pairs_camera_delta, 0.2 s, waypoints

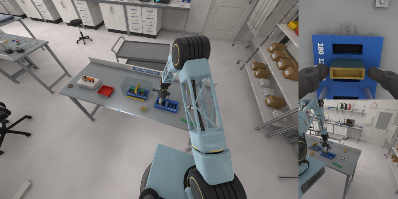R 124 12 1115, -2 58 82, 32 -77 55, 64, tips 0 -45 171, 30 124 158, 0 43 173, -30 124 158. Base. Camera 963, 0 -59 -81

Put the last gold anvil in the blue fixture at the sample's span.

position x=-4 y=-27 z=-39 rotation rx=+0.0 ry=-1.2 rz=-1.7 grip=+2 thumb thumb_x=+0 thumb_y=-1 thumb_z=+0 index index_x=+0 index_y=+0 index_z=-1 middle middle_x=+0 middle_y=+1 middle_z=+0 ring ring_x=+0 ring_y=+1 ring_z=-1 | base forward=+0 left=+0 turn_left=+0.0
